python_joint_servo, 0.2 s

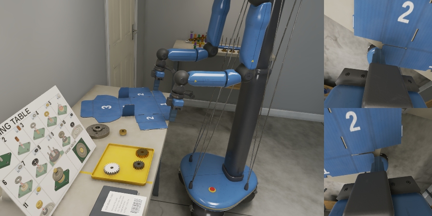R joints -8 -2 95 -1 -85 4, 450 -166 23, 14 0 -99, 8 -100 1, 0. L joints -1 -7 98 -1 -83 6, 420 215 13, 14 2 -99, 8 -100 -1, 0. Torso joints 816. Base. Camera 700 1349 666, -17 -87 -45, -98 16 6
right.servo_j([-0.144, -0.036, 1.655, -0.015, -1.482, 0.065])
right.gripper.move(0.000)
left.servo_j([-0.016, -0.126, 1.717, -0.021, -1.453, 0.100])
left.gripper.move(0.000)
torso.move(0.816)
base.move(0.000, 0.000, 0.000)

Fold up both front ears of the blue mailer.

right.servo_j([-0.162, -0.036, 1.716, -0.011, -1.543, 0.082])
right.gripper.move(0.001)
left.servo_j([-0.016, -0.126, 1.717, -0.014, -1.452, 0.099])
